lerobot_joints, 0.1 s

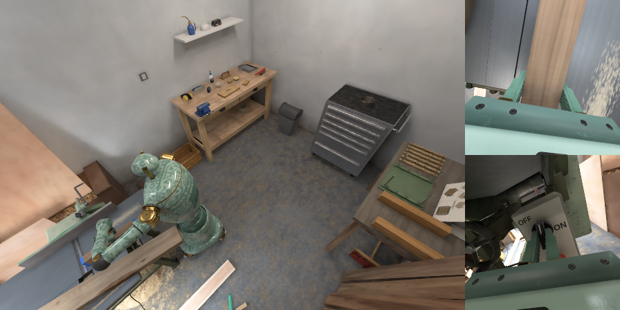R joints 36 30 -97 69 -97 -64 7, 426 -76 630, 72 69 0, 68 -71 -19, 12. L joints 104 56 -109 119 96 -97 -39, 486 291 849, 22 21 -95, 69 -72 0, 55. Torso joints 247. Base. Camera -526 711 2236, 7 -65 -75, -100 -1 -8
{"right_j1.pos": 35.7, "right_j2.pos": 30.4, "right_j3.pos": -96.9, "right_j4.pos": 68.6, "right_j5.pos": -96.8, "right_j6.pos": -64.1, "right_j7.pos": 7.5, "right_grip.pos": 11, "left_j1.pos": 104.4, "left_j2.pos": 55.7, "left_j3.pos": -108.5, "left_j4.pos": 119.1, "left_j5.pos": 95.6, "left_j6.pos": -97.2, "left_j7.pos": -38.9, "left_grip.pos": 50, "t1.pos": 247.3, "forward.pos": 0.0, "left.pos": 0.0, "turn_left.pos": 0.0}

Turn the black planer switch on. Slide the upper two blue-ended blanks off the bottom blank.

{"right_j1.pos": 36.1, "right_j2.pos": 30.5, "right_j3.pos": -97.3, "right_j4.pos": 68.7, "right_j5.pos": -96.2, "right_j6.pos": -64.2, "right_j7.pos": 34.3, "right_grip.pos": 0, "left_j1.pos": 104.5, "left_j2.pos": 55.7, "left_j3.pos": -108.5, "left_j4.pos": 119.0, "left_j5.pos": 95.7, "left_j6.pos": -97.2, "left_j7.pos": -39.0, "left_grip.pos": 40, "t1.pos": 247.4, "forward.pos": 0.0, "left.pos": 0.0, "turn_left.pos": 0.0}
